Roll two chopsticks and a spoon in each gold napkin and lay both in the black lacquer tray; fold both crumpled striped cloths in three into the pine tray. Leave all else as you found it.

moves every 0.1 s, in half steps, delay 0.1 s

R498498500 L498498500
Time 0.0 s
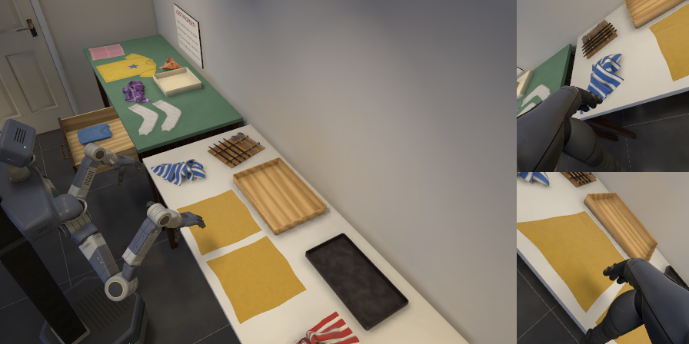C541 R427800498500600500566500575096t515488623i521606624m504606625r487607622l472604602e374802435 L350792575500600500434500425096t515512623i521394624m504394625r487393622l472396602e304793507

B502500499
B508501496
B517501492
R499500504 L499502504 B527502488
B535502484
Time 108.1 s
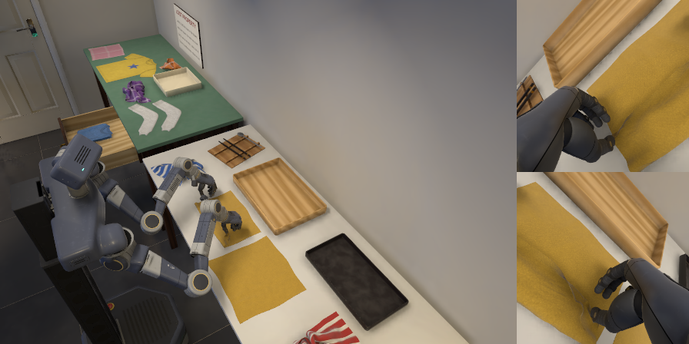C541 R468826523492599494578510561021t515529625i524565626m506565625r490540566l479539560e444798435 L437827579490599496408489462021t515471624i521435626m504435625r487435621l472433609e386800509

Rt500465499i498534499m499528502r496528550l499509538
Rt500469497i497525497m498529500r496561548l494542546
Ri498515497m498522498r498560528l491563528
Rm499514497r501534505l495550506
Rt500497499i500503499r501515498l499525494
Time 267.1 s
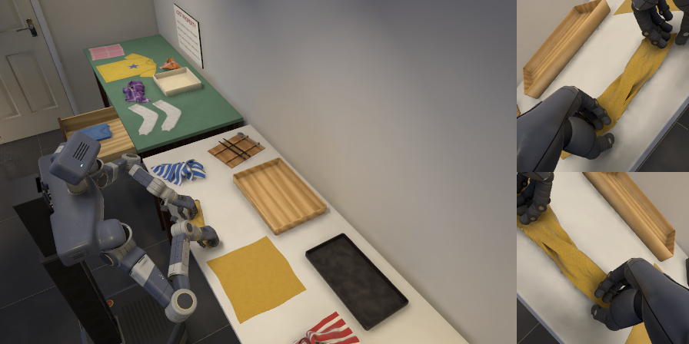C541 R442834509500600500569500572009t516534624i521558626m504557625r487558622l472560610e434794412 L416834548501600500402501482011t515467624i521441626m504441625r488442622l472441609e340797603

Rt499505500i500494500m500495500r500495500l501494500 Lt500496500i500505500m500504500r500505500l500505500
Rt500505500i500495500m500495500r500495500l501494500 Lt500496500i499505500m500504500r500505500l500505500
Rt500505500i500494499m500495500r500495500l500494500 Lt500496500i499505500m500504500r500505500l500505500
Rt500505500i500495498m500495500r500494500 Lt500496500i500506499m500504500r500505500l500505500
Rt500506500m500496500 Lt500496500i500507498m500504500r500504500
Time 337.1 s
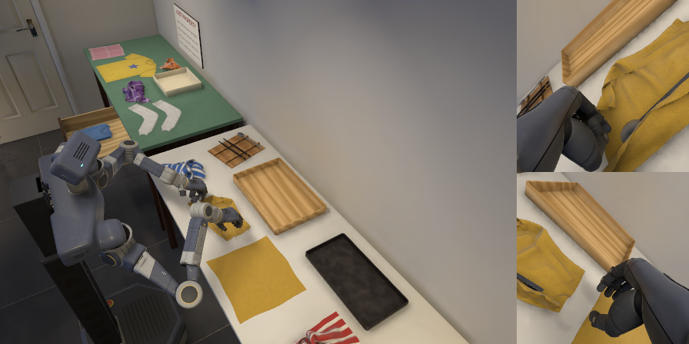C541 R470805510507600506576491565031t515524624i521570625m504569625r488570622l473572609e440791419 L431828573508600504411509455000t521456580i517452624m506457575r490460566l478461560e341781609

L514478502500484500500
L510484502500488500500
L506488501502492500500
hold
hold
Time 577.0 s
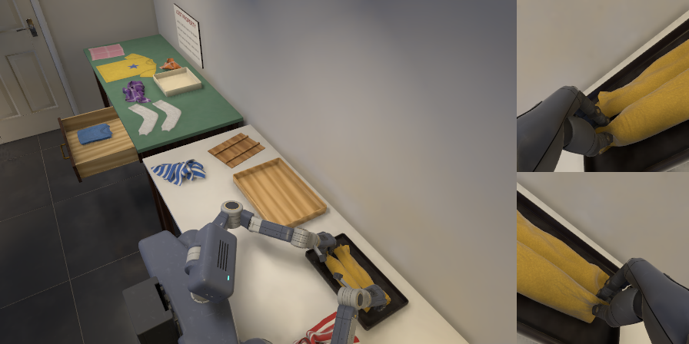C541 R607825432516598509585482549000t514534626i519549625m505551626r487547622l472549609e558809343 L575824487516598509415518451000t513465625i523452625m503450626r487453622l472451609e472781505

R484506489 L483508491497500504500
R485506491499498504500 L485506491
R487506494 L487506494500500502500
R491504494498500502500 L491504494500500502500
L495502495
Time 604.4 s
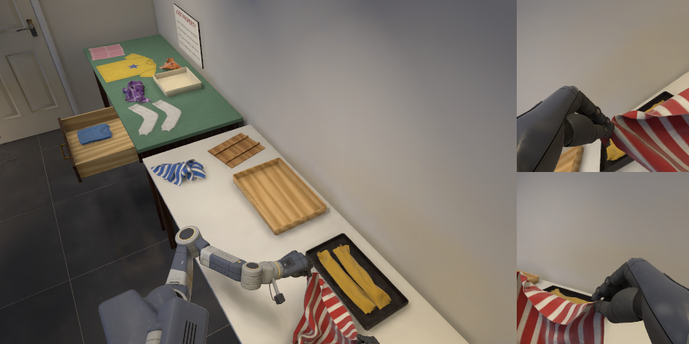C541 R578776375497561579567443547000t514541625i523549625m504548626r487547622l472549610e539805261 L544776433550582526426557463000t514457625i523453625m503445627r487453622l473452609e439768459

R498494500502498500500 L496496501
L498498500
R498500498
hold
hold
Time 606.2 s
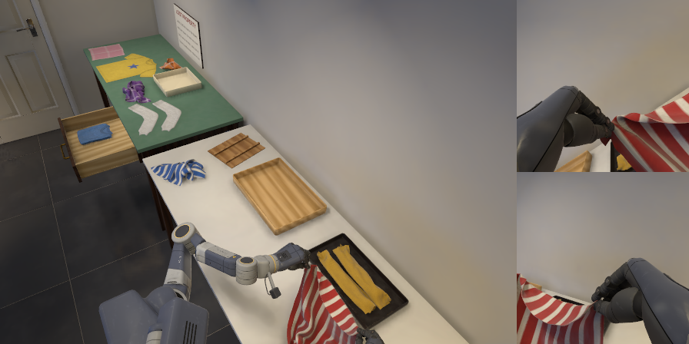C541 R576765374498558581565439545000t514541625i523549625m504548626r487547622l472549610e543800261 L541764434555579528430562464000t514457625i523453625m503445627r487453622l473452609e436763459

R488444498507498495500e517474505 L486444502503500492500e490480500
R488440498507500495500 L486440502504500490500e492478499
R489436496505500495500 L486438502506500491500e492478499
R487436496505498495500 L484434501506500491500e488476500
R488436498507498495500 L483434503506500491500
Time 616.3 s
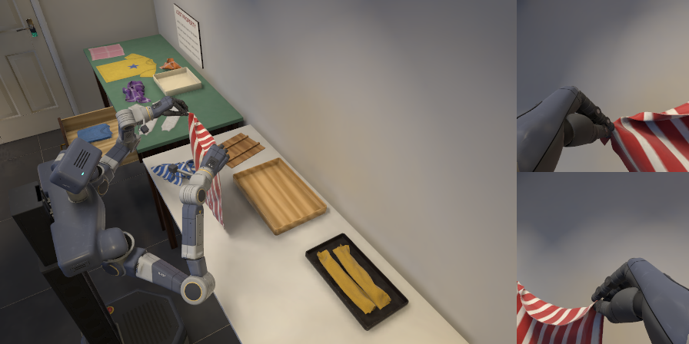C541 R461708519502543590554424536000t514541625i523549625m504548626r487547622l472549610e451767413 L423708582573558537449582473000t514457625i523453625m503445627r487453622l473452609e347759601

hold
hold
hold
hold
hold
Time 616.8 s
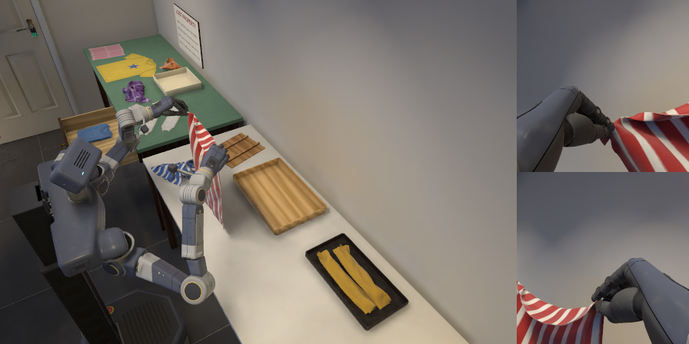C541 R461708519502543590554424536000t514541625i523549625m504548626r487547622l472549610e451767413 L423708582573558537449582473000t514457625i523453625m503445627r487453622l473452609e347759601

hold
hold
hold
hold
R500498498 L500498498
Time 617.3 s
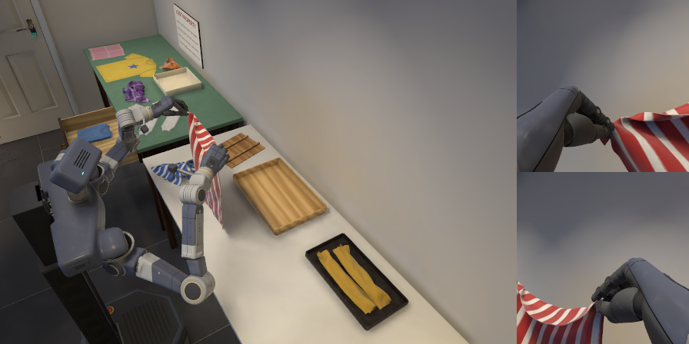C541 R461708519502543590554424536000t514541625i523549625m504548626r487547622l472549610e451767413 L423708582573558537449582473000t514457625i523453625m503445627r487453622l473452609e347759601

R503498496 L502498498
R509498493 L507498495
R514498490 L511498494
R518496487 L515496494
R520496487 L517496495
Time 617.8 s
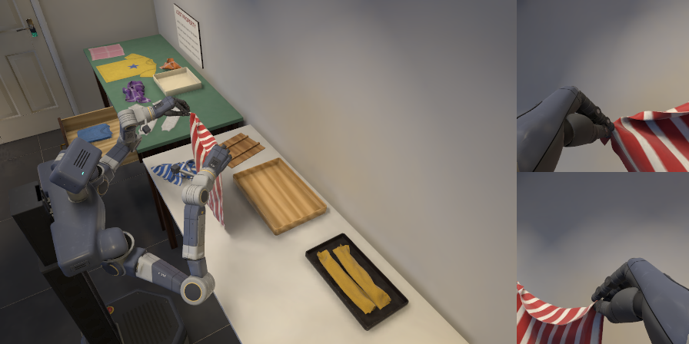C541 R464708518502543590554424536000t514541625i523549625m504548626r487547622l472549610e451768413 L426708581573558537449582473000t514457625i523453625m503445627r487453622l473452609e348758601

R522496488 L519496495
R522496488 L519496493
R522496488 L519496493
R520498487 L519496495
R518498489 L515496494
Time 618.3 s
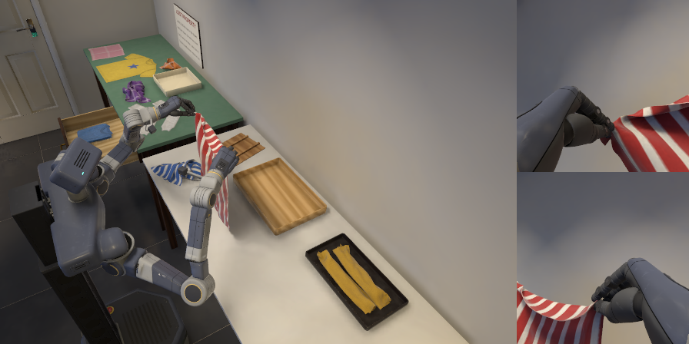C541 R470707514502543590554424536000t514541625i523549625m504548626r487547622l472549610e451769413 L432707580573558537449582473000t514457625i523453625m503445627r487453622l473452609e352757600

R514496490 L511496496500500498500
R509496493 L509498497
R505498497 L505498497
R500498498
hold
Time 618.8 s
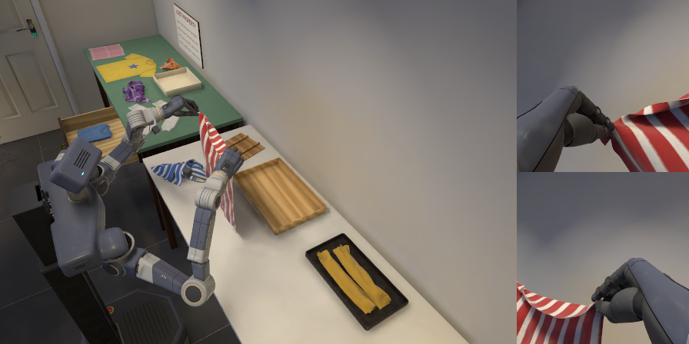C541 R474707513502543590554424536000t514541625i523549625m504548626r487547622l472549610e451770413 L435707579573557537449582473000t514457625i523453625m503445627r487453622l473452609e354756599

hold
hold
hold
L498500500
hold
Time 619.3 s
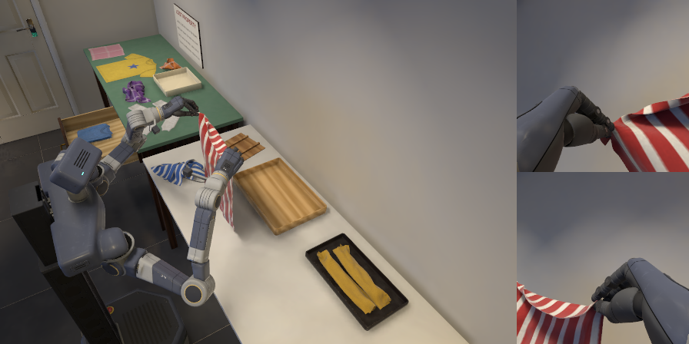C541 R474707512502543590554424536000t514541625i523549625m504548626r487547622l472549610e451770413 L435707579573557537449582473000t514457625i523453625m503445627r487453622l473452609e354756599

R496498499
hold
hold
hold
hold
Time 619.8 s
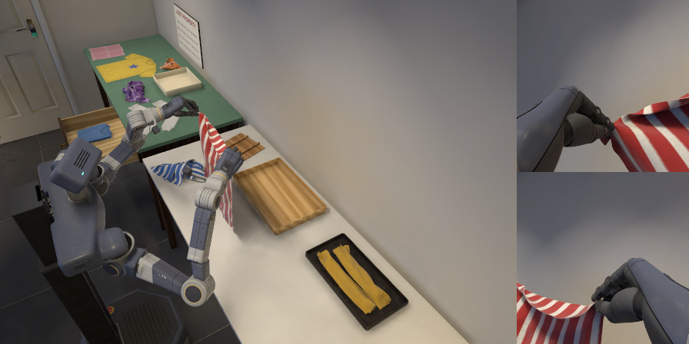C541 R474707513502543590554424536000t514541625i523549625m504548626r487547622l472549610e451770413 L435707579573557537449582473000t514457625i523453625m503445627r487453622l473452609e354756599

hold
hold
hold
hold
hold
hold
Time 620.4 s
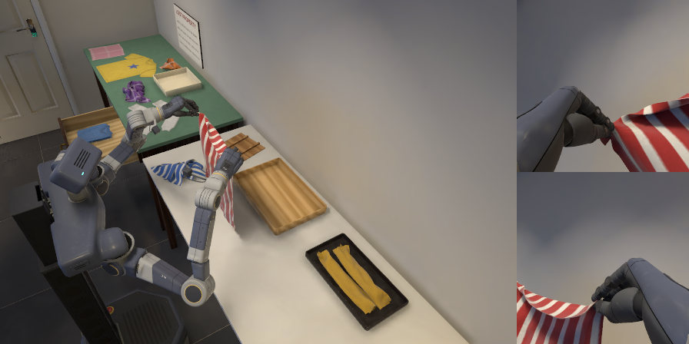C541 R474707513502543590554424536000t514541625i523549625m504548626r487547622l472549610e451770413 L435707579573557537449582473000t514457625i523453625m503445627r487453622l473452609e354756599

hold
hold
hold
hold
hold
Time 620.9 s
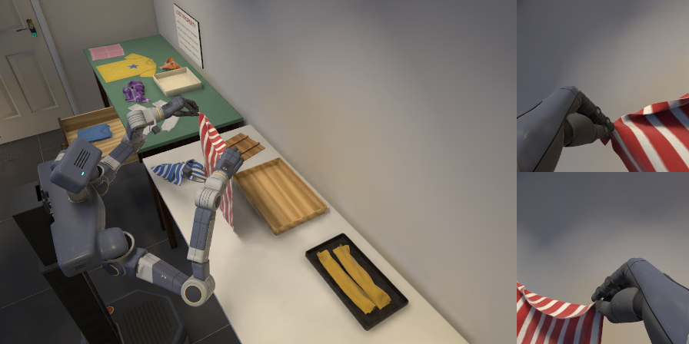C541 R474707513502543590554424536000t514541625i523549625m504548626r487547622l472549610e451770413 L435707579573557537449582473000t514457625i523453625m503445627r487453622l473452609e354756599

hold
B501500500
B508499500
B521499499
B534498498
L511506506500500502500 B542498498
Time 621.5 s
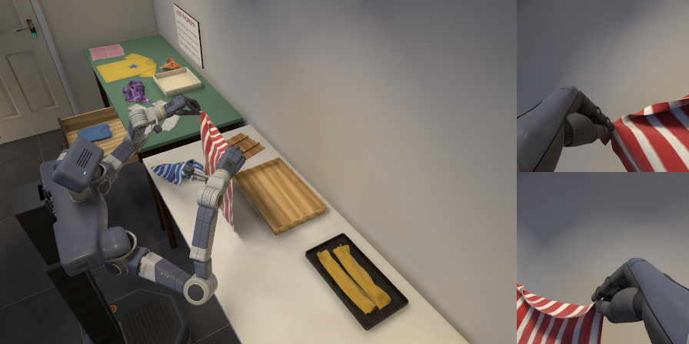C541 R477706514503543590553423535000t514541625i523549625m504548626r487547622l472549610e454770415 L439706581573557537450582474000t514457625i523453625m503445627r487453622l473452609e358756600

B544498498
L498498500 B541498498
B532498498
B520499499
hold
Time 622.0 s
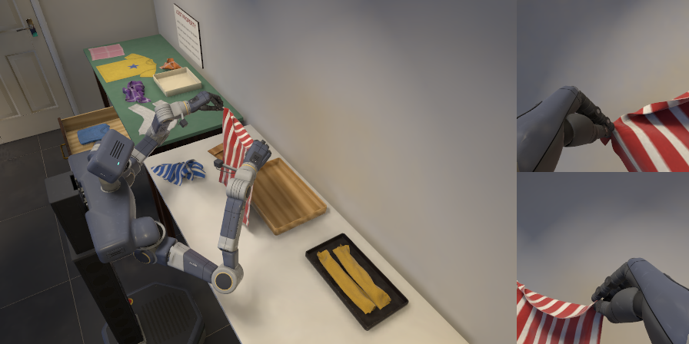C541 R499708524503544590554424535000t514541625i523549625m504548626r487547622l472549610e473770424 L461707591573558537448582474000t514457625i523453625m503445627r487453622l473452609e378756610

hold
hold
hold
hold
hold
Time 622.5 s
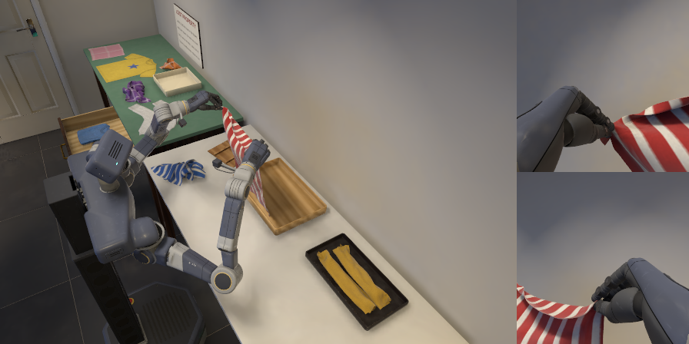C541 R498707523503543590554423535000t514541625i523549625m504548626r487547622l472549610e474770425 L459707591573557537449582474000t514457625i523453625m503445627r487453622l473452609e379756611

hold
hold
L494498497
hold
hold
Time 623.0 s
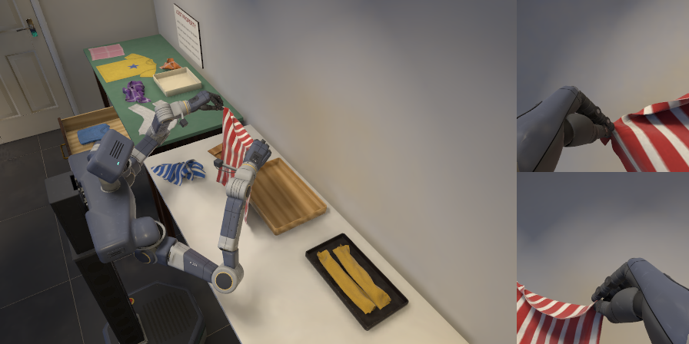C541 R498707524503543590554424535000t514541625i523549625m504548626r487547622l472549610e475770425 L460707591573557537449582474000t514457625i523453625m503445627r487453622l473452609e380756611

R500500502
hold
hold
hold
hold
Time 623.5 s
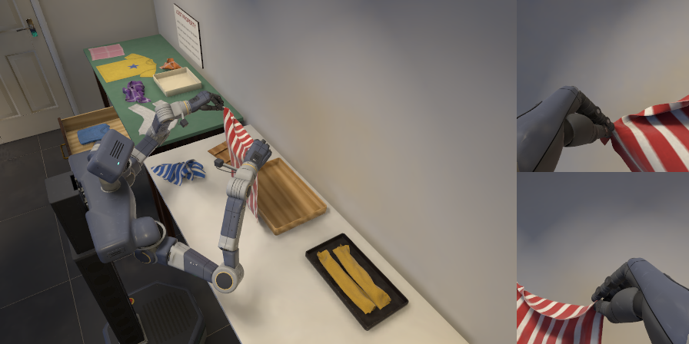C541 R499707524503543590554424535000t514541625i523549625m504548626r487547622l472549610e475770425 L460707591573557537449582474000t514457625i523453625m503445627r487453622l473452609e380756611

hold
hold
hold
hold
hold
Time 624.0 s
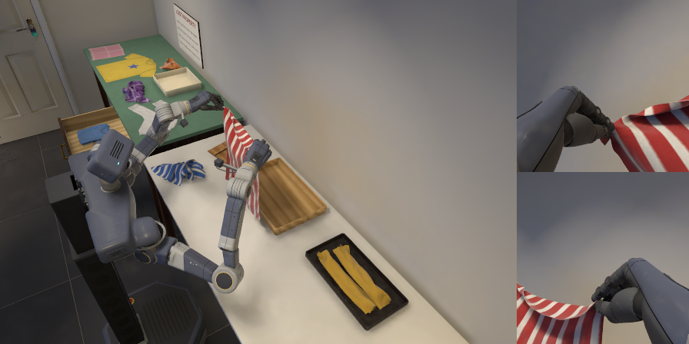C541 R499707524503543590554424535000t514541625i523549625m504548626r487547622l472549610e475770425 L460707591573557537449582474000t514457625i523453625m503445627r487453622l473452609e380756611

hold
hold
hold
hold
hold
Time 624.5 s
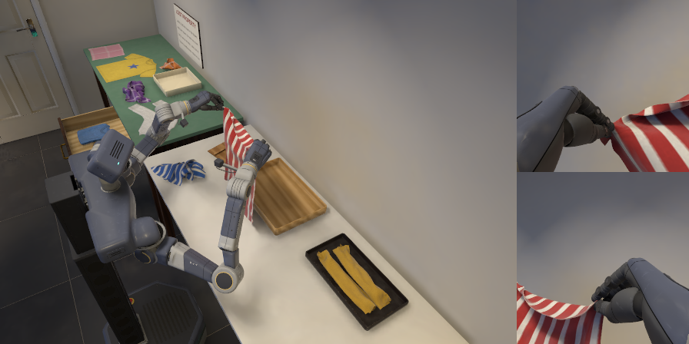C541 R499707524503543590554424535000t514541625i523549625m504548626r487547622l472549610e475770425 L460707591573557537449582474000t514457625i523453625m503445627r487453622l473452609e380756611

hold
hold
hold
hold
hold
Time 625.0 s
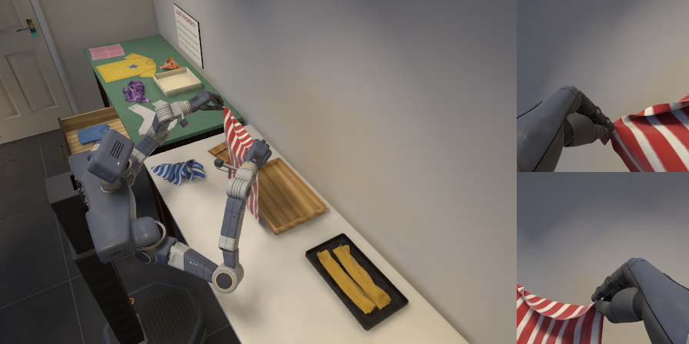C541 R499707524503543590554424535000t514541625i523549625m504548626r487547622l472549610e475770425 L460707591573557537449582474000t514457625i523453625m503445627r487453622l473452609e380756611

hold
hold
hold
hold
hold
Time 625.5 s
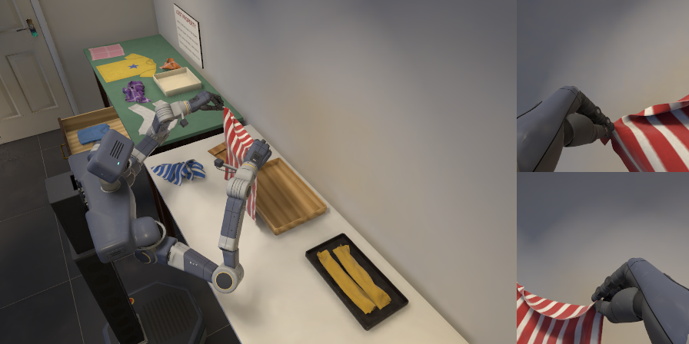C541 R499707524503543590554424535000t514541625i523549625m504548626r487547622l472549610e475770425 L460707591573557537449582474000t514457625i523453625m503445627r487453622l473452609e380756611

hold
hold
hold
hold
hold
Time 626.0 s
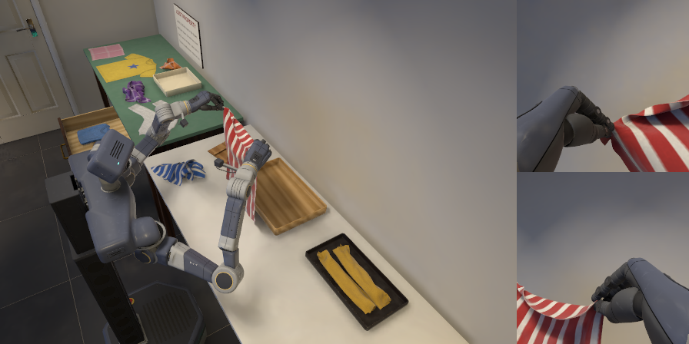C541 R499707524503543590554424535000t514541625i523549625m504548626r487547622l472549610e475770425 L460707591573557537449582474000t514457625i523453625m503445627r487453622l473452609e380756611

hold
hold
hold
hold
hold
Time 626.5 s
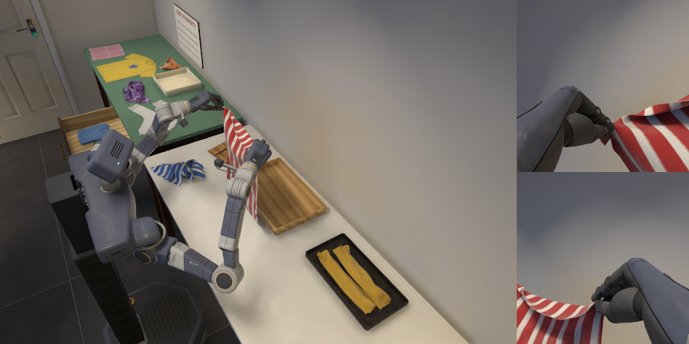C541 R499707524503543590554424535000t514541625i523549625m504548626r487547622l472549610e475770425 L460707591573557537449582474000t514457625i523453625m503445627r487453622l473452609e380756611

hold
hold
hold
hold
hold
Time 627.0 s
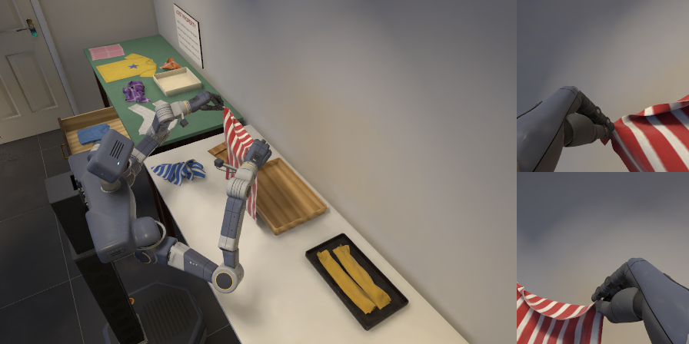C541 R499707524503543590554424535000t514541625i523549625m504548626r487547622l472549610e475770425 L460707591573557537449582474000t514457625i523453625m503445627r487453622l473452609e380756611

hold
hold
hold
hold
hold
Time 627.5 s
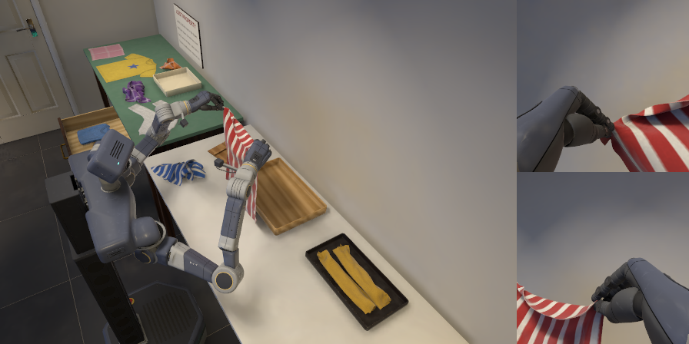C541 R499707524503543590554424535000t514541625i523549625m504548626r487547622l472549610e475770425 L460707591573557537449582474000t514457625i523453625m503445627r487453622l473452609e380756611

hold
R496502497 L498502500
R496508497 L498506500
R498514500 L498514500500500502500
R498520500 L496522499
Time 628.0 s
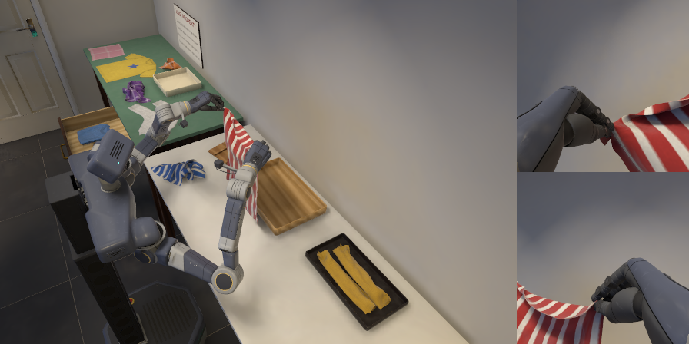C541 R498708524503543590554424535000t514541625i523549625m504548626r487547622l472549610e474771425 L460708591573558537449582474000t514457625i523453625m503445627r487453622l473452609e380757611

R498528500500500502500 L496528499
R500532500 L498530500498498502500
R498534500498498502500 L498532498
R498534500 L498534498500500502500
R500534500 L498536500499500504500
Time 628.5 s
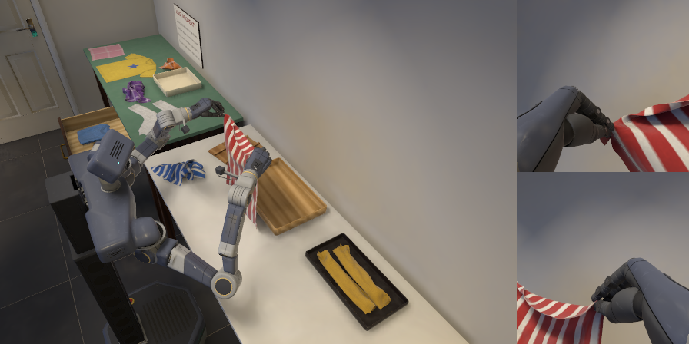C541 R499717524502544590555425536000t514541625i523549625m504548626r487547622l472549610e473777424 L460717591572559537447581473000t514457625i523453625m503445627r487453622l473452609e379762612

R500534500500500502500e491526492 L498534500e488520500
R500532500 L498532500498500502500
R498528500 L498528500498500502500
R502526502498500502500 L500524500499500504500
R506522503 L504522503
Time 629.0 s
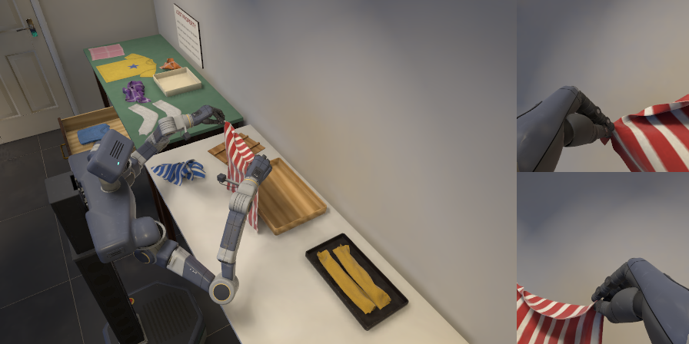C541 R499726524501544590556425536000t514541625i523549625m504548626r487547622l472549610e471784423 L460726591570561536445579472000t514457625i523453624m503445627r487453622l473452609e377768612

R511520506 L509522506500500502500
R515520509 L515520509498500502500
R516520511 L518518511
R516520511500500502500 L518518511500500502500
R518518511 L518518511
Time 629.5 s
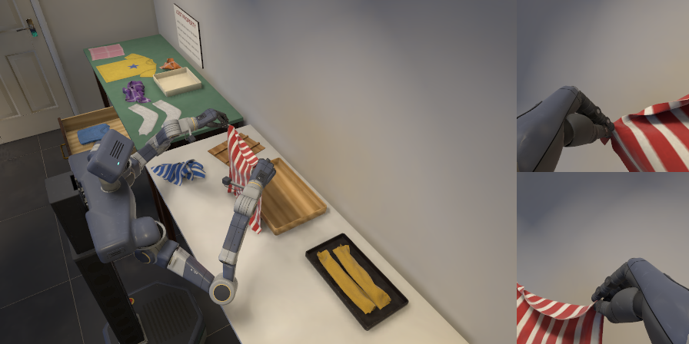C541 R503732527501545589556426537000t514541625i523549625m504548626r487547622l472549610e470788425 L465731593569563535444578471000t514457625i523453625m503445627r487453622l473452609e377773612

R518516511 L518516511500500502500
R516514511 L516514513
R516514511 L516514511e498510500
R516512511498500502500e503498507 L516514511e498506500
R518512511e503496507 L516512511498500500500
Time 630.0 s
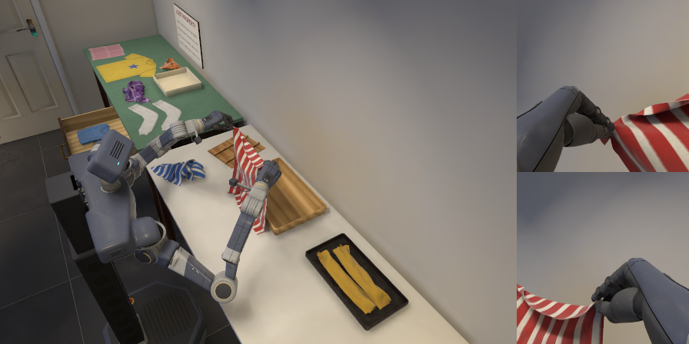C541 R509737530500546589557427537000t514541625i523549625m504548626r487547622l472549610e470791428 L470736596568564535443577471000t514457625i523453625m503445627r487453622l473452609e377776611

R516510511 L516512511
R518514511 L518512511500500502500
R518514511 L518514511
R516514511 L517514509
R515516509500500502500 L517518509
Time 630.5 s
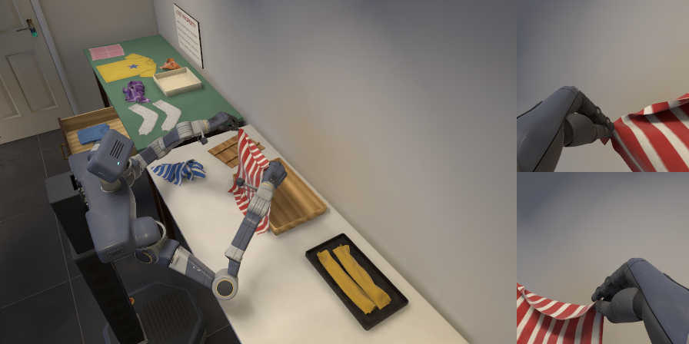C541 R514740533500546589558428538000t514541625i523549625m504548626r487547622l472549610e471791431 L476740600567565535442576470000t514457625i523453625m503445627r487453622l473452609e378778610

R515520509 L515520509500500500500
R515524509 L514524511
R515526509500502500500 L514524511
R515528509498502500500 L515528509500500502500
R514530511 L515530509
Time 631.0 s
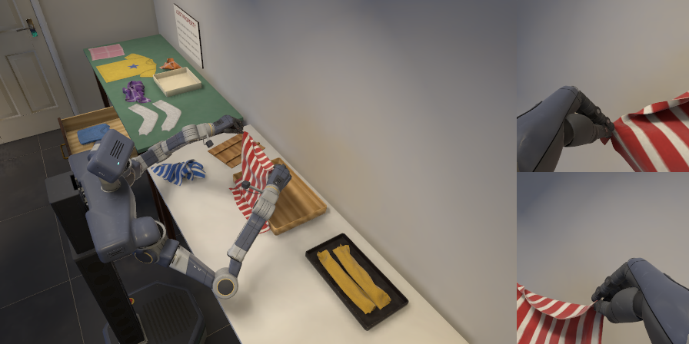C541 R519747536500547588559428538000t514541625i523549625m504548626r487547622l472549610e470794434 L480747603567566535441575470000t514457625i523453625m503445627r487453622l473452609e378782609

R512530510e497510508 L513530508
R513530508500502500500 L513530508498500500500
R513530506 L513530508498500502500e499514496
R513532508498502500500 L515532509e499514496
R515530509 L514530511e499514496
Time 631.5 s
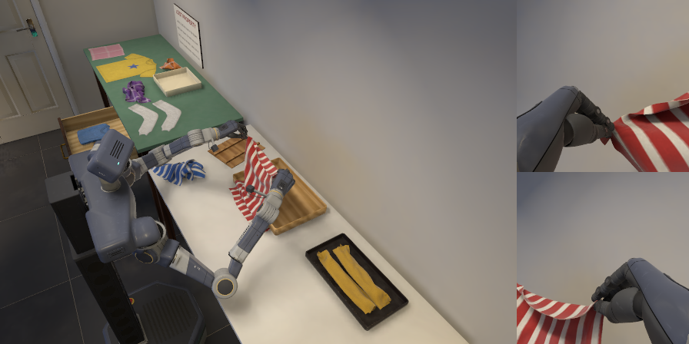C541 R524756538501547588559429538000t514541625i523549625m504548626r487547622l472549610e469798436 L485755605566567534440574469000t514457625i523453625m503445627r487453622l473452609e378787608

R515528509498502500500 L515530509
R515526509 L513528508500500502500
R512526510 L515524509
R515524509498500500500 L517524509
R516524511498502500500 L517524509
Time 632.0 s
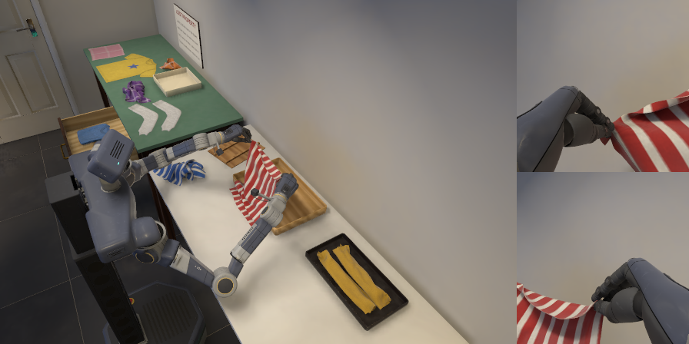C541 R528764541502549587559429538000t514541625i523549625m504548626r487547622l472549610e468801439 L489763608565568534439573469000t514457625i523453625m503445627r487453622l473452609e378791606

R518524511498502500500 L518524511498500502500
R520524512498502500500 L520524514
R520524514498502502500 L520526514500500502500
R520524514498502502500 L520524512
R518522511 L518522511
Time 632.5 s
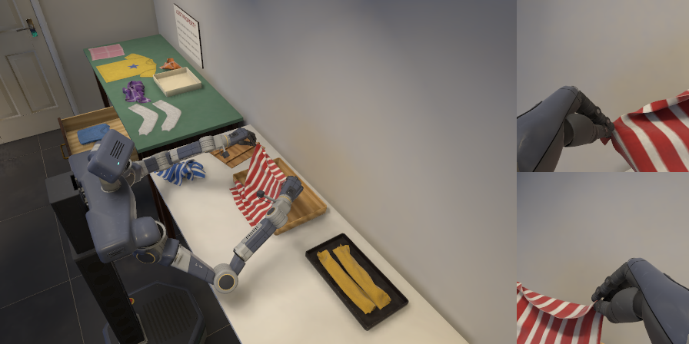C541 R534771545503551586560431539000t514541625i523549625m504548626r487547622l472549610e468801443 L495771611564569533438572468000t514457625i523453625m503445627r487453622l473452609e379793604

R517518509498502500500 L516520511498500500500e509498497
R515516509 L514516511498500502500
R513514508498502500500 L513512508
R507510505 L510510504
R504504503498500500500 L504506501
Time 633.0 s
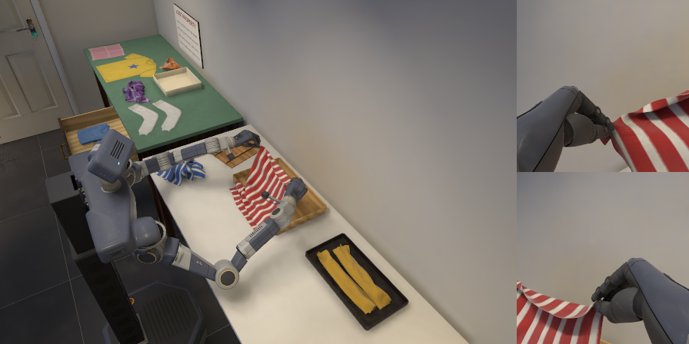C541 R539776547503552585561431540000t514541625i523549625m504548626r487547622l472549610e469801447 L500776614563570532437571468000t514457625i523453624m503445627r487453622l473452609e381793603

L500500500
hold
hold
hold
hold
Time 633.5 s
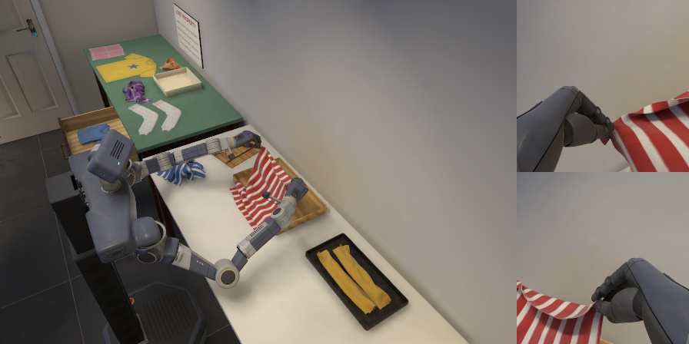C541 R540777548503553585561432540000t514541625i523549625m504548626r487547622l472549610e469801448 L501776614563570532437571468000t514457625i523453624m503445627r487453622l473452609e382794603

hold
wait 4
R500500502 L500500502
R504502503 L504502503
R507504505 L509506506
R511506508500502498500 L513506506
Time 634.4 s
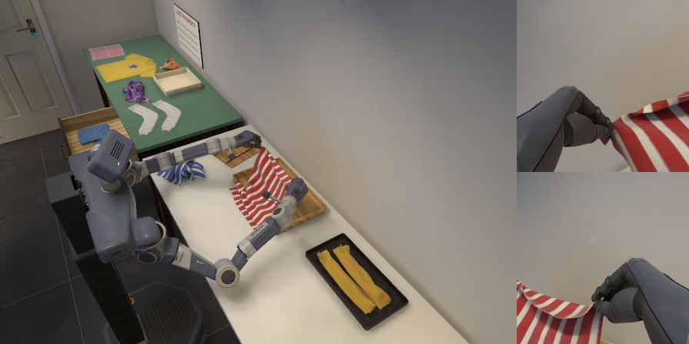C541 R540777548503553585561432540000t514541625i523549625m504548626r487547622l472549610e469801448 L501777615563570532437571468000t514457625i523453624m503445627r487453622l473452609e382794603

R514508511498502498500 L515508509502500498500
R518510511498504498500 L516510511
R520512512499504496500e505488519 L520514512500500498500
R520512514 L522514514
R520512514499502496500 L522514514500500498500
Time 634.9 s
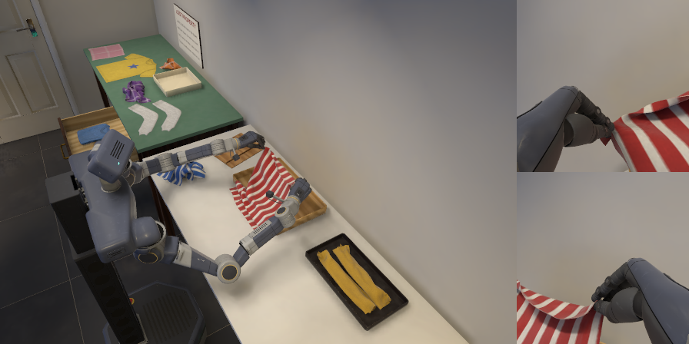C541 R545780551506553584560431539000t514541625i523549625m504548626r487547622l472549610e470799453 L506780618564570533438572468000t514457625i523453624m503445627r487453622l473452609e385794601

R520514514499504496500 L522512512501500496500
R520512512 L520512512
R518510511498504498500 L518512511502500498500
R516510511499504496500 L516510511502500498500
R517512509 L516510511503500496500
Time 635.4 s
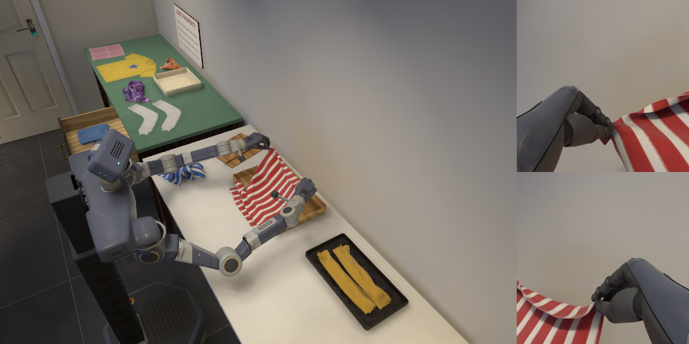C541 R552784555510554583559430539000t514541625i523549625m504548626r487547622l472549610e471796459 L513784621565568533439573469000t514457625i523453624m503445627r487453622l473452609e388794599

R516514511499502496500 L516512511
R516512511499504496500 L518514511
R516512511499504496500 L519512509501500496500
R518512511501504496500 L518512511
R516510511501502496500 L516514511503500496500
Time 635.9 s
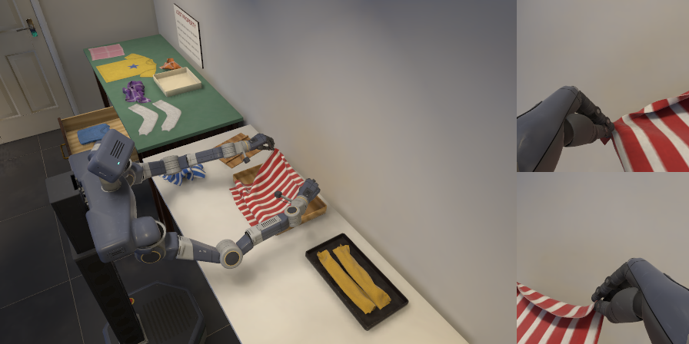C541 R557788558514555583558428538000t514541625i523549625m504548626r487547622l472549610e471793466 L518787625567566534441575470000t514457625i523453625m503445627r487453622l473452609e392794596

R512510510499502496500 L514510511
R511510506499504496500 L513510506
R509506506 L511506506500500498500
R506504503500502498500 L508504503
R500502502 L504502503500500498500
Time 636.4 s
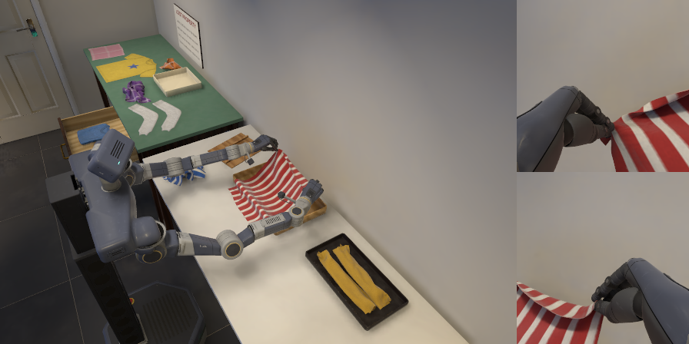C541 R562791561518554582557426537000t514541625i523549625m504548626r487547622l472549610e472788473 L523791627568565535442576471000t514457625i523453624m503445627r487453622l473452609e396794593

R498500500
hold
hold
hold
hold
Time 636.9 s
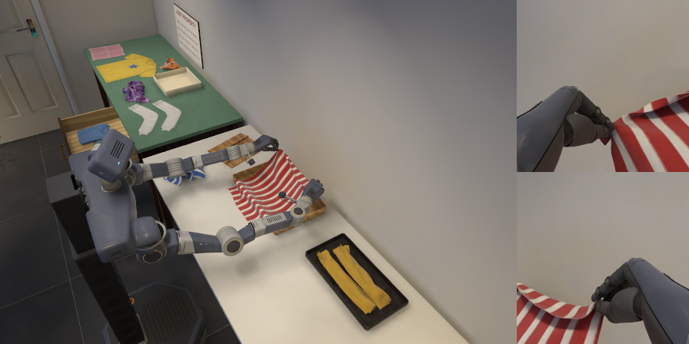C541 R563792561518554582556426536000t514541625i523549625m504548626r487547622l472549610e472786474 L524791628568564535443577471000t514457625i523453624m503445627r487453622l473452609e397794592

hold
R493498495
hold
R495496495
hold
